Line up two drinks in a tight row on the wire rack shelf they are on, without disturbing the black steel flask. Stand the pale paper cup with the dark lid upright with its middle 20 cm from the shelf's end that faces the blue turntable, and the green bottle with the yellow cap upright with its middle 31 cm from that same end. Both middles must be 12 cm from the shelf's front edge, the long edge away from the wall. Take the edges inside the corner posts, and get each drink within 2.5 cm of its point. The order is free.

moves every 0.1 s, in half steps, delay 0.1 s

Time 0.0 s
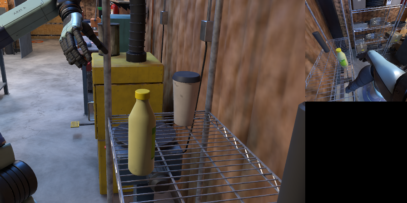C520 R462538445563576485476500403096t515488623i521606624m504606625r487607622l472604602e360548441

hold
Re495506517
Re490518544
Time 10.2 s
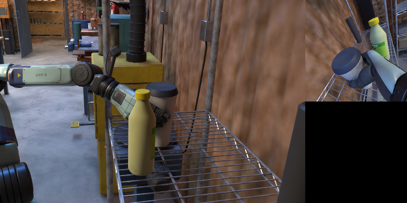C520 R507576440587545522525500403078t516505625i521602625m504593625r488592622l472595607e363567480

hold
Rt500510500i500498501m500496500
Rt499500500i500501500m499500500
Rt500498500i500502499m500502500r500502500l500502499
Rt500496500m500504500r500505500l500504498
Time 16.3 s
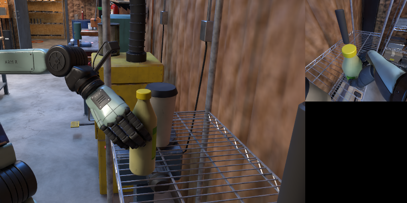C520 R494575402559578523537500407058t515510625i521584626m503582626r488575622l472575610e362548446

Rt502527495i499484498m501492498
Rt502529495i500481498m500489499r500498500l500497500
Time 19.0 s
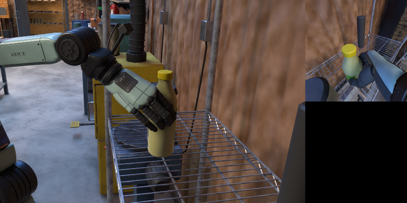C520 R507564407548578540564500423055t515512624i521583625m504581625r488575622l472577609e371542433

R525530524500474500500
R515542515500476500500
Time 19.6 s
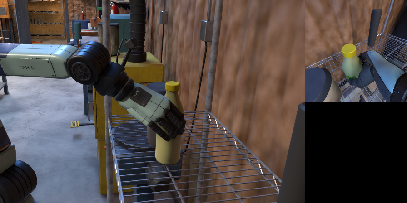C520 R511573411540578549577500436055t515512624i521583625m504581625r488575622l472577609e375540427

hold
hold
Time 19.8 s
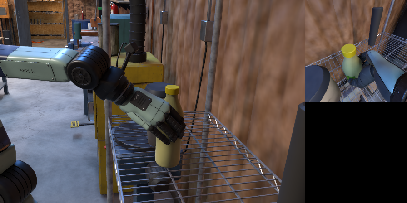C520 R511575411540578549577500437055t515512624i521583625m504581625r488575622l472577609e375540427

hold
R500502500t501515498i499491499m500495499
Rt499500500i500500501m500499500
Rt500498500i500502500m500502500r500502500l500502500
Rt500497500i500504500m500504500r500505500l500505500
Rt501490500i500510500m500511500r500515500l500513499
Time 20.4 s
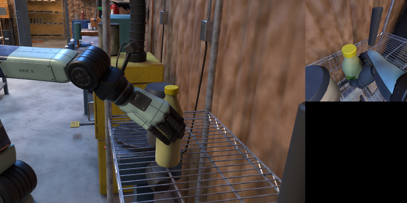C520 R511575411540577549577500436058t515510624i521584626m503582625r488575622l472577609e375540427

Rt500486500i500512500m500514500r500517500l500514498
Rt500491500i500507500m500509500r500514500l501510498
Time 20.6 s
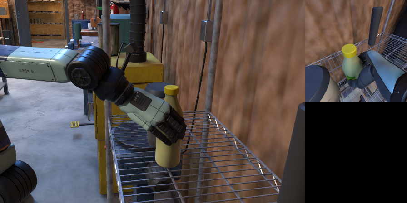C520 R511575411540578549577500436067t515506624i521589626m503587625r487582622l472584610e375540427

Rt500498500m501503500
R492496492l500503499
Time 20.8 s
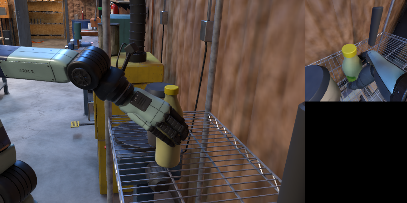C520 R511575411540578549577500436082t515498624i521595626m503595625r487592622l472592608e375540427

R483492480i500499500
R467484460
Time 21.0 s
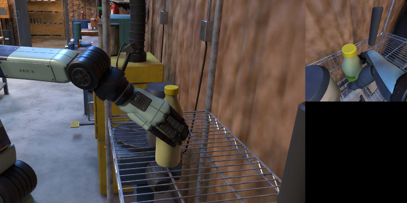C520 R511575411540578549577500436083t515498624i521596626m504596625r487596622l473594607e375540427

R455476444
R443466430l500501500
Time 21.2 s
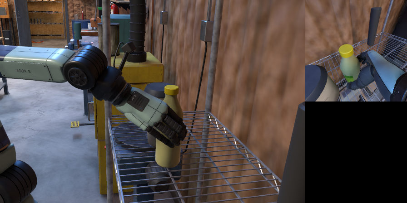C520 R509574409540577549577500436082t515498624i521595626m504596625r487596622l472596607e374540427

R434458420
R430450415
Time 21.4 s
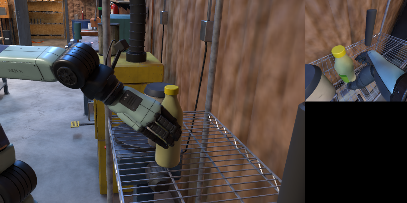C520 R505572403540577549577500436082t515498624i521595626m504596625r487596622l472596607e372541428

R430446415
R434446420
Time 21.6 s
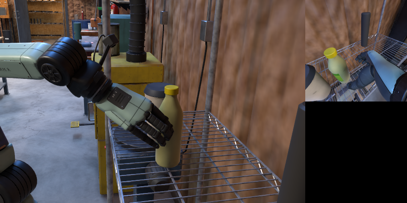C520 R500568397540577549577500436082t515498624i521595626m504596625r487596622l473595607e370542428

R440448426
R449454437
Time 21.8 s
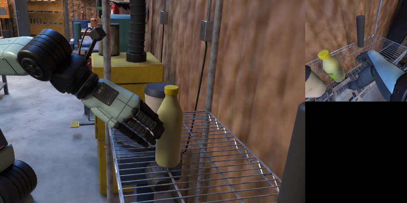C520 R494564390540577549577500436082t515498624i521595626m504596625r487596622l473595607e369542429

R457462449
R468472462
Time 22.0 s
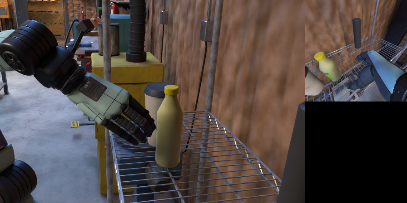C520 R490560385540577549577500436082t515498624i521595626m504596625r487596622l473595607e369542429

hold
hold
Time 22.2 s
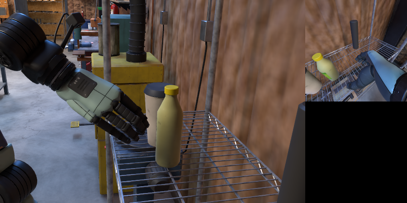C520 R487557381540577549577500436082t515498624i521595626m504596625r487596622l473595607e369542429

R499498497
hold
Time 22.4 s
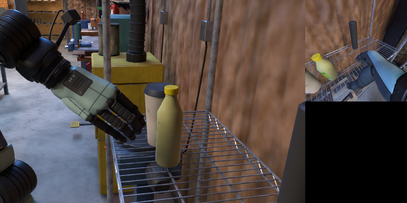C520 R486556380540577549577500436082t515498624i521595626m504596625r487596622l473595607e369542429

hold
hold
